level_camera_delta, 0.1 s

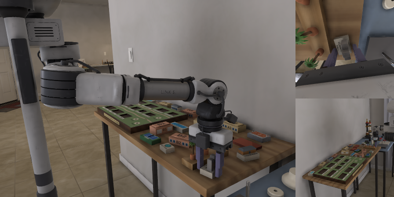R 160 337 564, 0 100 0, 67 0 -74, 49. Base. Camera 1178, -1 21 98, 100 5 0

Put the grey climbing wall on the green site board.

R500500500500500500481 B500500500
